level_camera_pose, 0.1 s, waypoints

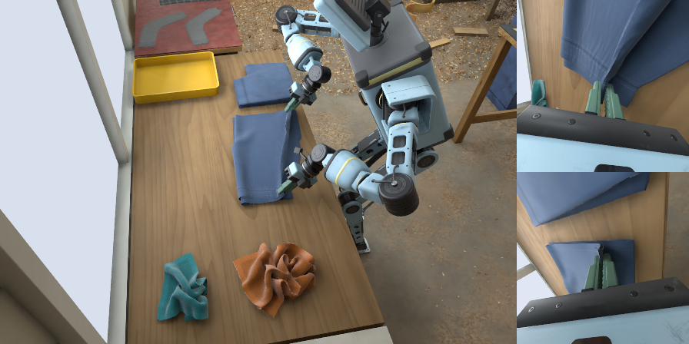R 130 1165 1382, -57 82 -9, 81 57 11, 4. L 86 1166 932, -65 74 -14, 72 67 17, 8. Base. Camera 1198, 0 75 66, 100 0 0
R533791595443582491581557511004 L522791483435574486572567517008 B500500500

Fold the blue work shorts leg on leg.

R533791595444582492581557511006 L521791483434574486572567516004
